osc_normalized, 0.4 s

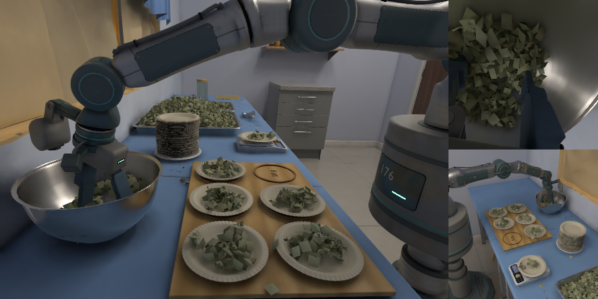R 864 69 64, 27 -11 -96, 90 -33 29, 88. Base. Camera 617 531 342, -6 -94 -33, -100 5 3

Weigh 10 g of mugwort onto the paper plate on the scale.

[-0.093, 0.003, 0.002, -0.003, -0.006, -0.001, -0.96, 0.000, 0.000, 0.000]
